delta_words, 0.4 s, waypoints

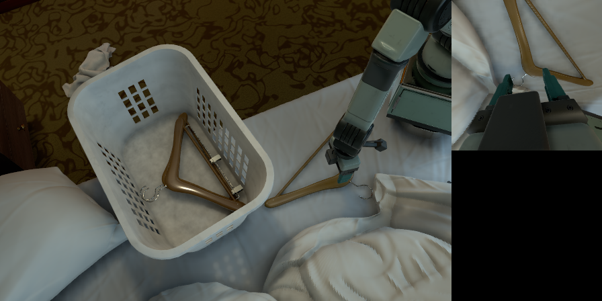R 228 1081 470, 0 100 1, -22 -1 98, 65. Camera 1808, -8 89 45, 100 9 0

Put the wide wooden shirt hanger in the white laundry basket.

R down 110 near 1 tipaway 0
